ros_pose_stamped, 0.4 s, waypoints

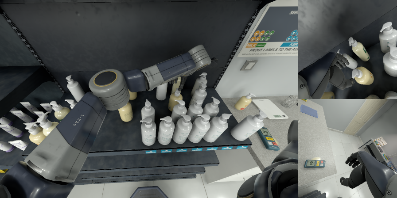R 378 -716 225, 0 0 -100, -69 -73 0, 48, tips 15 15 124, 21 78 125, 4 79 125, -12 78 122, -28 81 109. L 580 -189 207, 0 0 -100, -98 -17 0, 48, tips 15 -15 124, 21 -78 125, 4 -78 125, -13 -78 121, -27 -81 109. Base. Camera 115 -10 594, 69 -3 -72, -5 -100 0
right_pose: {position: {x: 0.3783, y: -0.7157, z: 0.2255}, orientation: {x: 0.929, y: -0.369, z: 0.000, w: 0.001}}
right_gripper: {position: 0.0483}
right_thumb: {thumb_x: 0.0154, thumb_y: 0.0153, thumb_z: 0.1245}
right_index: {index_x: 0.0211, index_y: 0.0785, index_z: 0.1254}
right_middle: {middle_x: 0.0042, middle_y: 0.0787, middle_z: 0.1250}
right_ring: {ring_x: -0.0122, ring_y: 0.0784, ring_z: 0.1220}
right_little: {little_x: -0.0280, little_y: 0.0807, little_z: 0.1088}
left_pose: {position: {x: 0.5799, y: -0.1887, z: 0.2072}, orientation: {x: 0.766, y: -0.642, z: 0.000, w: 0.001}}
left_gripper: {position: 0.0477}
left_thumb: {thumb_x: 0.0149, thumb_y: -0.0155, thumb_z: 0.1244}
left_index: {index_x: 0.0210, index_y: -0.0784, index_z: 0.1254}
left_middle: {middle_x: 0.0037, middle_y: -0.0779, middle_z: 0.1251}
left_ring: {ring_x: -0.0126, ring_y: -0.0784, ring_z: 0.1213}
left_little: {little_x: -0.0272, little_y: -0.0808, little_z: 0.1090}
base: {forward: 0.0000, left: 0.0000, turn_left: 0.000}

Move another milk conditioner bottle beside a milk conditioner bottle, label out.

right_pose: {position: {x: 0.3784, y: -0.7162, z: 0.2251}, orientation: {x: 0.929, y: -0.369, z: 0.000, w: 0.001}}
right_gripper: {position: 0.0482}
right_thumb: {thumb_x: 0.0154, thumb_y: 0.0149, thumb_z: 0.1245}
right_index: {index_x: 0.0210, index_y: 0.0786, index_z: 0.1256}
right_middle: {middle_x: 0.0042, middle_y: 0.0791, middle_z: 0.1251}
right_ring: {ring_x: -0.0121, ring_y: 0.0777, ring_z: 0.1220}
right_little: {little_x: -0.0282, little_y: 0.0801, little_z: 0.1095}
left_pose: {position: {x: 0.5797, y: -0.1912, z: 0.2053}, orientation: {x: 0.766, y: -0.643, z: 0.000, w: 0.001}}
left_thumb: {thumb_x: 0.0148, thumb_y: -0.0156, thumb_z: 0.1244}
left_index: {index_x: 0.0208, index_y: -0.0788, index_z: 0.1254}
left_middle: {middle_x: 0.0037, middle_y: -0.0776, middle_z: 0.1249}
left_ring: {ring_x: -0.0126, ring_y: -0.0780, ring_z: 0.1214}
left_little: {little_x: -0.0274, little_y: -0.0804, little_z: 0.1090}
base: {forward: 0.0000, left: 0.0005, turn_left: 0.000}
